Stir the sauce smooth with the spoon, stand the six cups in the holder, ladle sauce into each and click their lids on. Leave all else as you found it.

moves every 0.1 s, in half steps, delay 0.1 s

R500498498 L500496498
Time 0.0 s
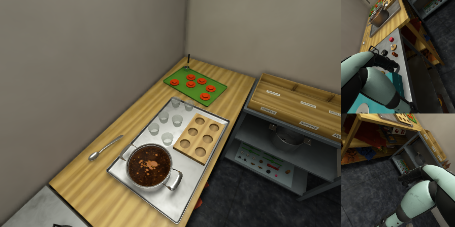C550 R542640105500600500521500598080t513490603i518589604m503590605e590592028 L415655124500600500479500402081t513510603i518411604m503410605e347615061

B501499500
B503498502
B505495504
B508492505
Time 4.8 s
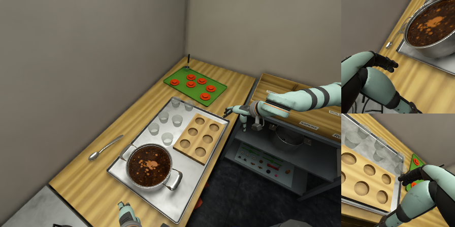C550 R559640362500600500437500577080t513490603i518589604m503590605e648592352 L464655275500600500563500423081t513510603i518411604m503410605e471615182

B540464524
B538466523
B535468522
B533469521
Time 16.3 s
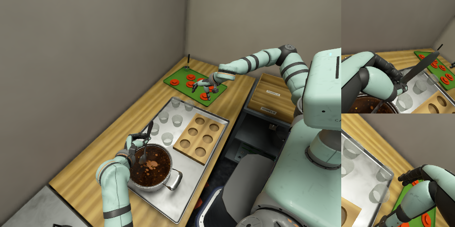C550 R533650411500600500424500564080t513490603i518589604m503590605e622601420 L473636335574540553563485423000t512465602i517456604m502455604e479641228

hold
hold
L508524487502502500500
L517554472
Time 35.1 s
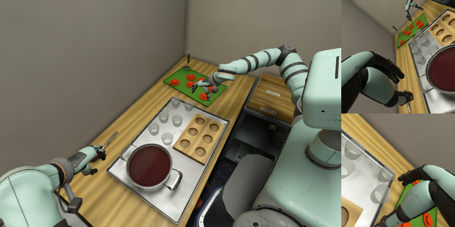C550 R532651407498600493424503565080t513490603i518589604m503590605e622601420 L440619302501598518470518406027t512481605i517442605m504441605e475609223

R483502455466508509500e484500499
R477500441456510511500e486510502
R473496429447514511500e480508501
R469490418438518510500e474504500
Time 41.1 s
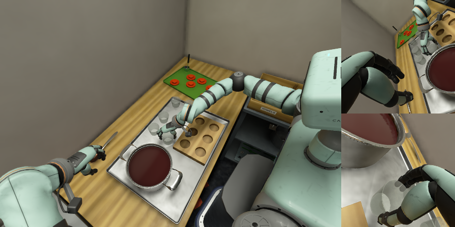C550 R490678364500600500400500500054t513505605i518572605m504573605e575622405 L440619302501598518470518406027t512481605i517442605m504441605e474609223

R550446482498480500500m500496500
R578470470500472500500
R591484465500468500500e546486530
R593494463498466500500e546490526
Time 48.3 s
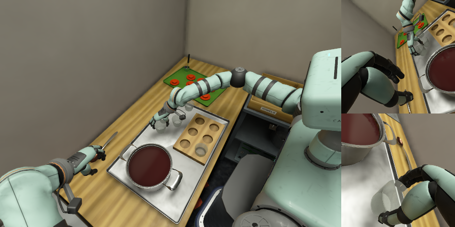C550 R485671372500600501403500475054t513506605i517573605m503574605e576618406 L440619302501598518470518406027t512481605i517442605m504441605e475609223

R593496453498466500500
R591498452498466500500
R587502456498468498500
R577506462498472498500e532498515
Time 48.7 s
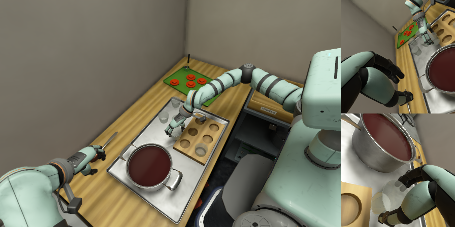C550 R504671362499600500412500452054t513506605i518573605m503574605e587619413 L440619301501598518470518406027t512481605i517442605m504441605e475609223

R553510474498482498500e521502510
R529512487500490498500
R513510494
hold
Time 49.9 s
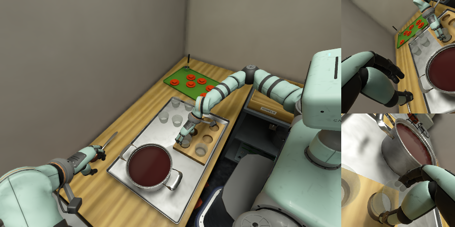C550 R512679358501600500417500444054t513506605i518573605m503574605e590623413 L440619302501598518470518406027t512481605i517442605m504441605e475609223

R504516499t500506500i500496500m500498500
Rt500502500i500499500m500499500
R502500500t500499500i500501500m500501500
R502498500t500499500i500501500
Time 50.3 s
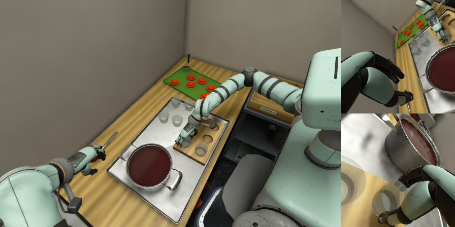C550 R512681358500600500417500444056t513505605i518574605m503574605e590625413 L440619302501598518470518406027t512481605i517442605m504441605e475609223

Rt500498500i500502500m500502500
Rt500497500i500503500m500503500
Rt500494500i500506500m500506500
Rt500493500i500507500m500507500
Rt500494500
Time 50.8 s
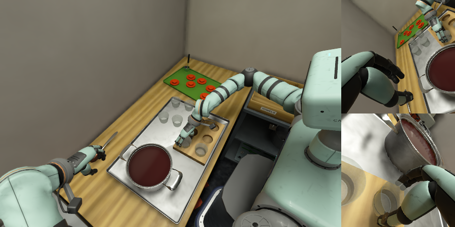C550 R512681358500600500417500444065t512501605i518578606m503579606e590625413 L440619302501598518470518406027t512481605i517442605m504441605e475609223

hold
hold
hold
R502484500t500499500i500501500m500501500
R502470502500502500500
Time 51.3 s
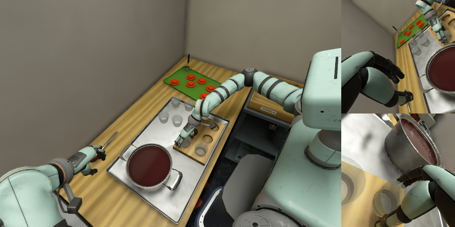C550 R512681358500600500417500444074t512496605i518582605m503583605e590624413 L440619302501598518470518406027t512481605i517442605m504441605e475609223

R491452515500506500500
R478444535500512500500
R464462559500518500500
R448484579500524500500
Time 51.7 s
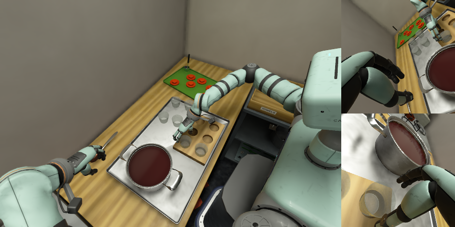C550 R508672364501600500413500450075t512495605i518583605m503583606e590618414 L440619301501598518470518406027t512481605i517442605m504441605e475609223

R443494586502526502500
R443496586502524502500
R443498586502524500500
R445498586502526500500
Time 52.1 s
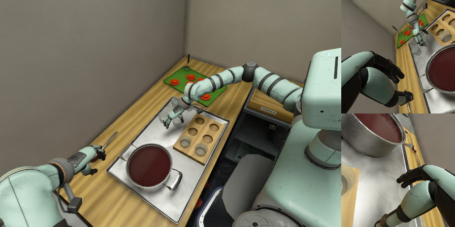C550 R495671383501600499406500467075t512495605i518583605m503583606e585618412 L440619302501598518470518406027t512481605i517442605m504441605e475609223

R448500581502524502500
R454502569502520502500
R470508548502514502500
R485510528502508502500
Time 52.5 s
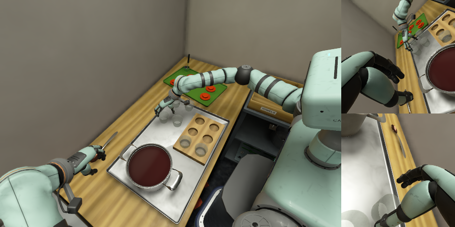C550 R484671399501600499402501483075t512495605i518583605m503583606e579620408 L440619302501598518470518406027t512481605i517442605m504441605e475609223

R496506512
R502502502502502500500
hold
hold
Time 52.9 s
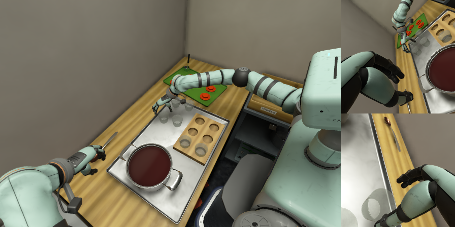C550 R483673402500600500401500486075t512495605i518583605m503583606e578621408 L440619302501598518470518406027t512481605i517442605m504441605e475609223

R502506500
R502518500
R502532500
R502540500t500502500i500498500m500498500
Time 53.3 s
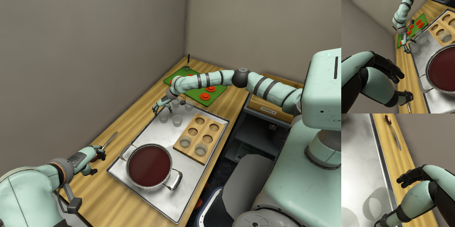C550 R482676402500600500401500486075t512495605i518583605m503583606e578623407 L440619302501598518470518406027t512481605i517442605m504441605e475609223

R502536500t500507500i500492500m500492500
R502524500t500511500i500489500m500489500
R504510499t500504500i499500500m500501500
Rt500504500i500498500m500499500
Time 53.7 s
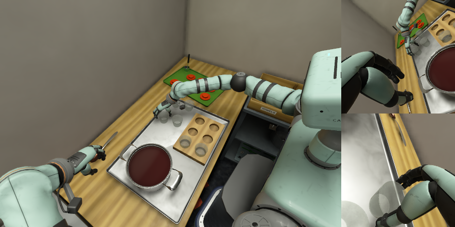C550 R482684402500600500401500486059t513503605i518575606m503575606e577627406 L440619302501598518470518406027t512481605i517442605m504441605e475609223

Rt500499500m500497500
R502496500t500502500m500496500
Ri500496500m500496500
hold
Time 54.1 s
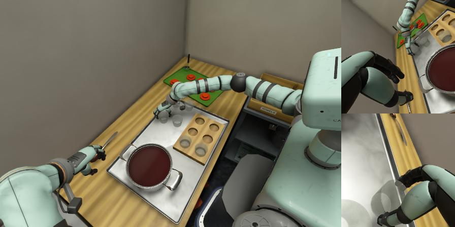C550 R482684402500600500401500486057t513504605i518574606m503574606e577627406 L440619302501598518470518406027t512481605i517442605m504441605e475609223

Rt500498500i500501500m500500499
R504484499t500503500i500499500m500499500
R504470499t500508500i500497500m500498500e497482504
R504446501500498500500t500507500i500496500e499470506
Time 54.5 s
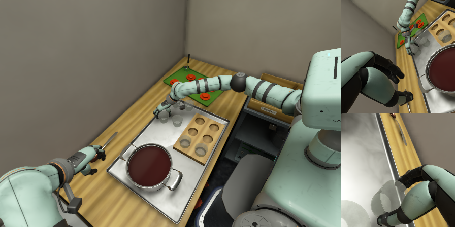C550 R482682402500600500401500486056t513504605i518573606m503574605e577625406 L440619302501598518470518406027t512481605i517442605m504441605e475609223

R509426497500496500500t500506500i500495500m500496500e504462511
R529426485500492500500t500506500i500494500m500495499e523462520
R554438470498488500500e542466529
R574462460498486500500
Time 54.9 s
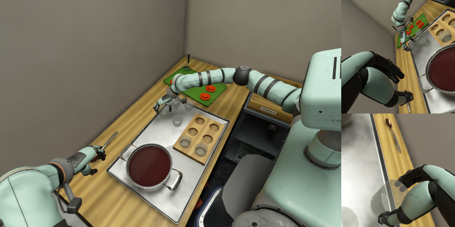C550 R486668399500600501402500481054t513505605i518572606m503572605e583616411 L440619302501598518470518406027t512481605i517442605m504441605e475609223

R585486451498484500500t501507500
R590496448498482500500
R590498448498482500500
R590500448500482500500
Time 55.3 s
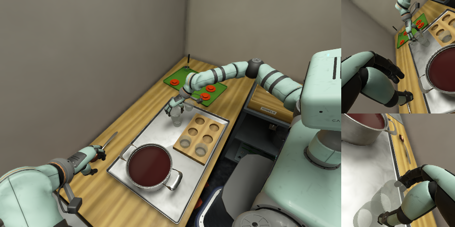C550 R504665389499600500405499469054t513505605i518572606m503572605e598614418 L440619302501598518470518406027t512481605i517442605m504441605e474609223

R590500448498482498500
R590500448498482498500
R588498446498482500500
R588498446498482500500
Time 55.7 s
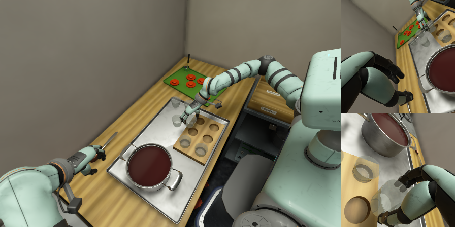C550 R523665377499600501410499457054t513505605i518572606m503572605e611612420 L440619302501598518470518406027t512481605i517442605m504441605e474609223

R586502449498482498500
R574522458498484498500
R556538467498488498500t499508500m501497500
R532536481
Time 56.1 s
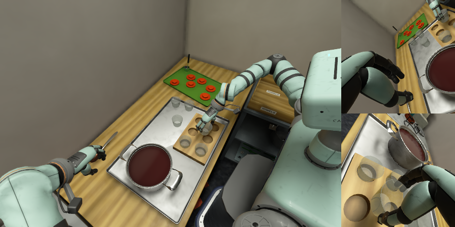C550 R540669367499600500415499447054t513505605i518572606m503572605e620614420 L440619301501598518470518406027t512481605i517442605m504441605e474609223

R513526492500498500500
R505514497
hold
hold
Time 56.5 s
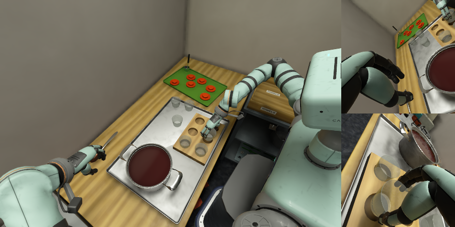C550 R542674365499600500416500445054t512505605i518572606m504572605e620617420 L440619302501598518470518406027t512481605i517442605m504441605e474609223

hold
R502504500
R502512500
R502522500
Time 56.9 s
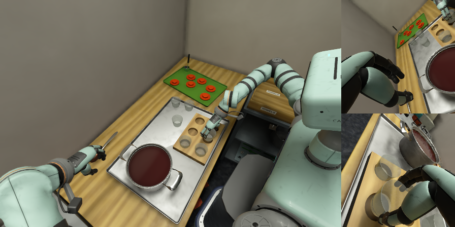C550 R542676366500600500416500445054t512505605i518572606m504572605e620618420 L440619302501598518470518406027t512481605i517442605m504441605e474609223

R502528498t501507500i499496500
R502524498
R502514500t501506500i499497500m500497500
R502506500t500502500i500499500m500499500
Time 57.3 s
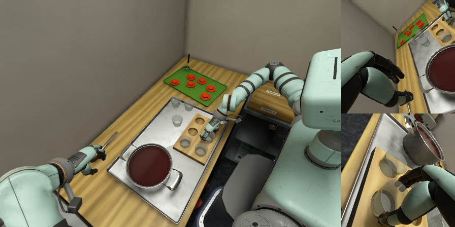C550 R542681366500600500416500445054t513505605i518572606m504573605e620621420 L440619302501598518470518406027t512481605i517442605m504441605e474609223

Rt499499500i501500500m500501500
R502498498t499499500i501501500m500502500
Rt500498500i500502500m500502500
Rt500498500i500503500m500503500
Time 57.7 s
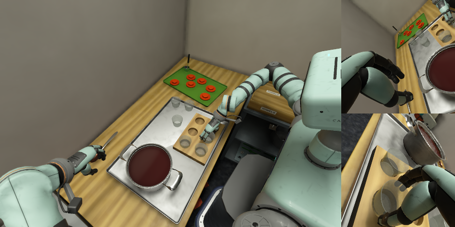C550 R542681365500600500416500445058t512504605i519573606m504574605e620622420 L440619302501598518470518406027t512481605i517442605m504441605e474609223

Rt500494500i500507500m500507500
Rt500494500i500508500m500508500
Rt500495500
Ri499503500
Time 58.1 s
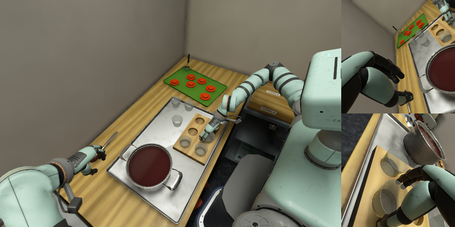C550 R542681365500600500416500445072t512497605i518582606m504582606e620622420 L440619302501598518470518406027t512481605i517442605m504441605e474609223

hold
hold
Rt501500500
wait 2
R502486500t500499500i500501500m500501500
R500472502500502500500
R488454510500508500500t500499500
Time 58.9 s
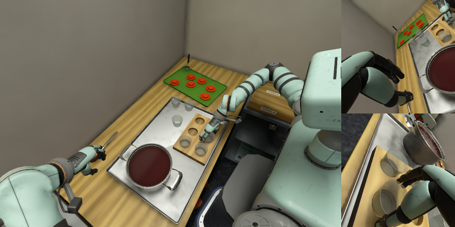C550 R542680366499600500416500445075t513496605i518583606m504583606e620620420 L440619302501598518470518406027t512481605i517442605m504441605e474609223

R474444520500514500500
R451460536500520500500
R428484553500528500500
R419496557500530500500
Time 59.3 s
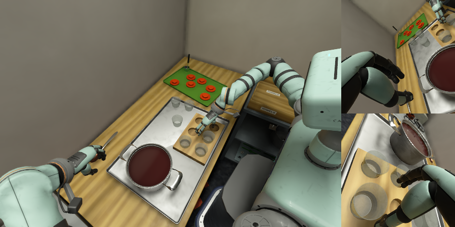C550 R533671372500600500410500456076t513495605i518584606m504583605e615616420 L440619301501598518470518406027t512481605i517442605m504441605e474609223

R419498559500530500500e450502494
R421498560500530500500
R421496558502530502500
R428500553502528502500
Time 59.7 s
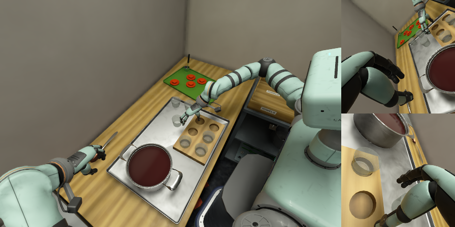C550 R515671385501600499402501478076t513495605i518584606m504584605e604616419 L440619302501598518470518406027t512481605i517442605m504441605e475609223

R437504548502526502500
R458510534502518500500
R479512519502510500500
R493506507
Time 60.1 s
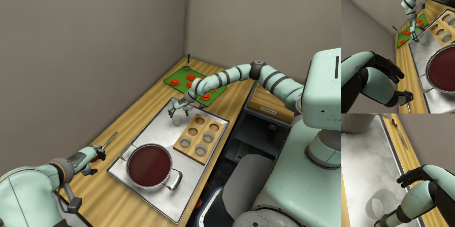C550 R503672394501600499400501494076t513495605i518584606m504584605e596618416 L440619302501598518470518406027t512481605i517442605m504441605e475609223

hold
hold
R502498500
R502500500
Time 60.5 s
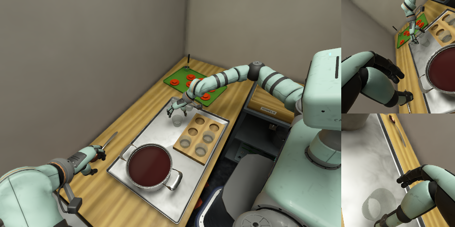C550 R502673395500600500400500495076t513495605i518584606m504584605e596619416 L440619301501598518470518406027t512481605i517442605m504441605e475609223

R502508500
R502518502
R502532502
R502540500t500502500i500498500m500498500
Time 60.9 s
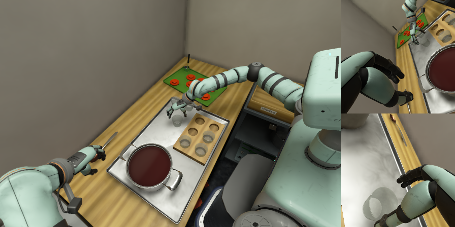C550 R502677395500600500400500495076t513495605i518584606m504584605e596621416 L440619302501598518470518406027t512481605i517442605m504441605e475609223

R502536500t500508500i500493500m500492500
R504526501t500511500i500489500m500489500
Rt500503500i500498500m500501500
R502500498t500504500i500498500m500499500
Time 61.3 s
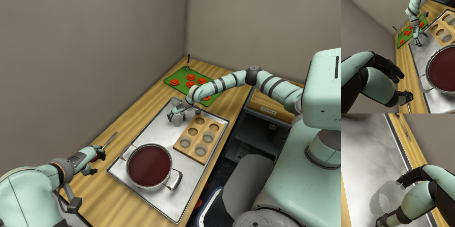C550 R502684395500600500400500495059t513504605i518575606m504575606e596625415 L440619302501598518470518406027t512481605i517442605m504441605e475609223

Rt500500499m500497500
Rt500503500m500496500
Rt500503500i500498500m500495500
R504494501i500497500
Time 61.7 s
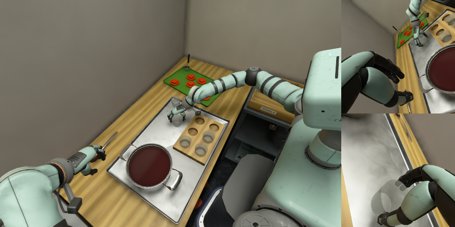C550 R502684395500600500400500495057t513505605i518575606m504574606e595625415 L440619302501598518470518406027t512481605i517442605m504441605e475609223

R504484501t500499500m500500499
R504468499t500502500i500501500m500500499
R512444490t500507500i500499500m500498500
R526430480500498500500t500509500i500498500m500497500
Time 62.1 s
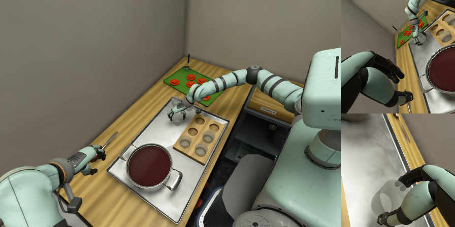C550 R503678394500600500400500495056t513506605i518574606m504574605e597621416 L440619302501598518470518406027t512481605i517442605m504441605e475609223

R551450460500494500500i500497500
R575476442500492500500i500495500m500495500
R580494436500494500500
R572504443498494500500t500507500
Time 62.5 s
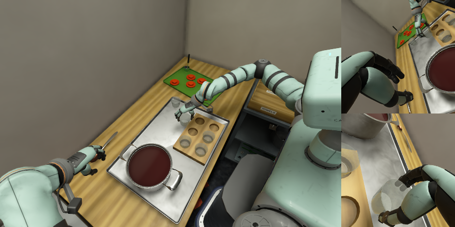C550 R516671383499600501400500490054t513507605i518573606m503574605e605617419 L440619301501598518470518406027t512481605i517442605m504441605e475609223

R551512460
R528516478
R512510492500498500500
R505502497500498500500
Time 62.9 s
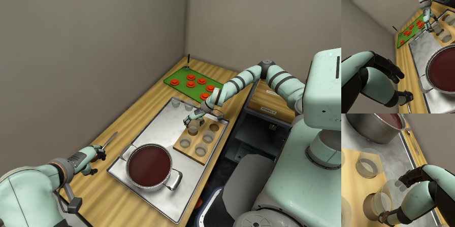C550 R523674377499600500401499488054t513507605i518573606m503573606e609619419 L440619302501598518470518406027t512481605i517442605m504441605e475609223

hold
hold
R502504498
R504512499
R504522499e496510499
